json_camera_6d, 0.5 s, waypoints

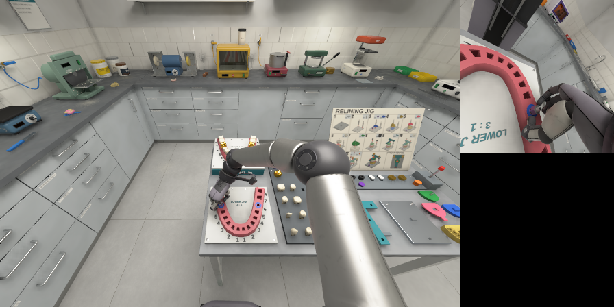R -37 199 600, 0 74 68, -69 49 -54, 15, tips 14 20 90, 14 59 92, 5 37 62, -9 34 55. Base. Camera 566, 0 -74 -67
{"arm": {"position": [-0.037, 0.199, 0.600], "rotation": [0.727, 0.466, -0.504, -0.686, 0.492, -0.535], "gripper": 0.015, "thumb": [0.014, 0.020, 0.090], "index": [0.014, 0.059, 0.092], "middle": [0.005, 0.037, 0.062], "ring": [-0.009, 0.034, 0.055]}, "base": [0.000, 0.000, 0.000]}

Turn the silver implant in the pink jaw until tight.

{"arm": {"position": [-0.037, 0.201, 0.596], "rotation": [1.000, -0.018, 0.017, 0.025, 0.673, -0.739], "gripper": 0.015, "thumb": [0.014, 0.019, 0.090], "index": [0.014, 0.059, 0.092], "middle": [0.005, 0.036, 0.061], "ring": [-0.009, 0.034, 0.055]}, "base": [0.000, 0.000, 0.000]}
